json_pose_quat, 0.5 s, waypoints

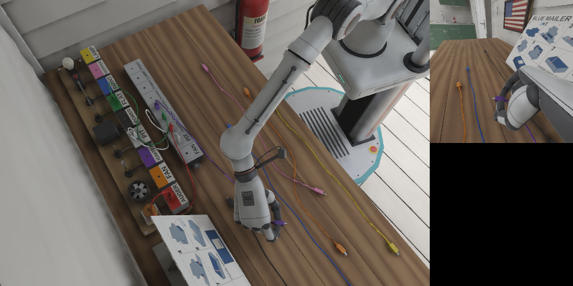R 595 494 39, -45 30 -84, 48 87 5, 0, tips 25 51 154, 26 80 157, 9 65 89, -15 62 79, -31 59 72. Base. Camera 864 703 1119, -15 -44 -89, -94 34 0
{"arm": {"position": [0.595, 0.494, 0.039], "rotation": [0.263, -0.233, -0.931, -0.094], "gripper": 0.000, "thumb": [0.025, 0.051, 0.154], "index": [0.026, 0.080, 0.157], "middle": [0.009, 0.065, 0.089], "ring": [-0.015, 0.062, 0.079], "little": [-0.031, 0.059, 0.072]}, "base": [0.000, 0.000, 0.000]}

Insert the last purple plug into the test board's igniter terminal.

{"arm": {"position": [0.638, 0.462, 0.115], "rotation": [0.118, -0.196, -0.956, -0.181], "thumb": [0.027, 0.065, 0.148], "index": [0.029, 0.065, 0.149], "middle": [0.009, 0.065, 0.088], "ring": [-0.015, 0.061, 0.079], "little": [-0.031, 0.059, 0.073]}}
